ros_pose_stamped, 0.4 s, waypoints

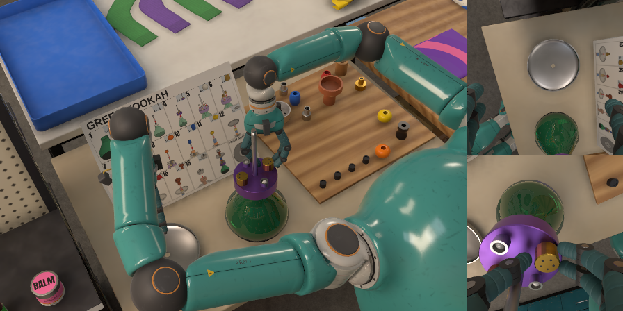R 415 110 210, -21 11 -97, -52 -86 1, 27, tips 0 -23 145, 12 21 146, -12 22 146. L 453 404 274, 1 0 -100, 93 -36 0, 126, tips 0 75 145, 12 -74 147, -12 -74 147. Base. Camera -228 661 1231, 53 -37 -76, -63 -78 -5
right_pose: {position: {x: 0.4149, y: 0.1098, z: 0.2099}, orientation: {x: -0.956, y: 0.268, z: 0.117, w: 0.027}}
right_gripper: {position: 0.0274}
right_thumb: {thumb_x: 0.0000, thumb_y: -0.0230, thumb_z: 0.1455}
right_index: {index_x: 0.0115, index_y: 0.0211, index_z: 0.1460}
right_middle: {middle_x: -0.0115, middle_y: 0.0218, middle_z: 0.1462}
left_pose: {position: {x: 0.4527, y: 0.4043, z: 0.2736}, orientation: {x: 0.824, y: 0.567, z: 0.003, w: 0.001}}
left_gripper: {position: 0.1261}
left_thumb: {thumb_x: 0.0000, thumb_y: 0.0751, thumb_z: 0.1454}
left_index: {index_x: 0.0115, index_y: -0.0740, index_z: 0.1466}
left_middle: {middle_x: -0.0115, middle_y: -0.0740, middle_z: 0.1466}
base: {forward: 0.0000, left: 0.0000, turn_left: 0.000}

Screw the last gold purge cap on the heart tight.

right_pose: {position: {x: 0.4150, y: 0.1099, z: 0.2108}, orientation: {x: -0.957, y: 0.265, z: 0.115, w: 0.029}}
right_gripper: {position: 0.0180}
right_thumb: {thumb_x: 0.0000, thumb_y: -0.0180, thumb_z: 0.1455}
right_index: {index_x: 0.0115, index_y: 0.0171, index_z: 0.1460}
right_middle: {middle_x: -0.0115, middle_y: 0.0178, middle_z: 0.1462}
left_pose: {position: {x: 0.4527, y: 0.4043, z: 0.2735}, orientation: {x: 0.824, y: 0.567, z: 0.003, w: 0.001}}
base: {forward: 0.0000, left: 0.0001, turn_left: 0.000}
